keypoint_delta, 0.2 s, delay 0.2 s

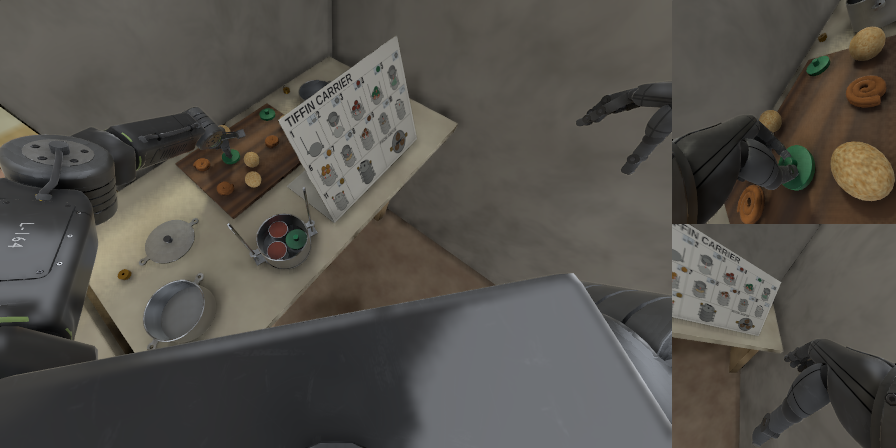R 411 278 282, 0 100 0, -17 0 98, 81, tips 13 -11 103, 18 89 104, 3 90 105, -11 90 102, -24 88 86. L -328 573 539, 0 100 0, 35 0 -94, 2, tips 13 -29 104, 13 -50 105, 5 -37 54, -8 -33 50, -18 -34 45. Base. Camera 614, 0 89 46, 100 0 0

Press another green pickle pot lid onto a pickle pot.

R500500500500500500500500500 L539440444497499503501499495t501489496i502511496m500500499r500499498l500499498 B500500500
